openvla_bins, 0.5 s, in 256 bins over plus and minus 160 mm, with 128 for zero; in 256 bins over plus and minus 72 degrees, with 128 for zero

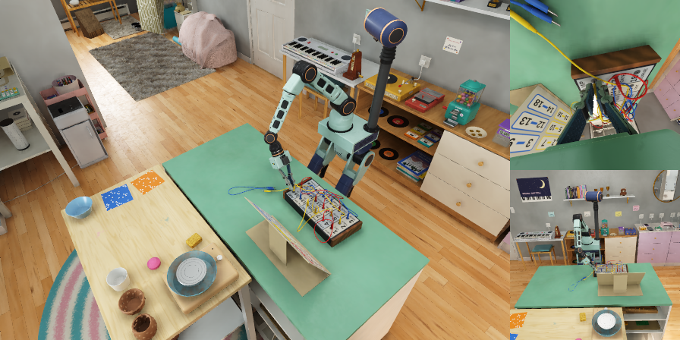R 193 81 1726, 40 88 23, 78 -47 42, 8. Base. Camera 1342, -6 -73 -68

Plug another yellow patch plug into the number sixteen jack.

128 130 130 132 126 130 0 128 128 128
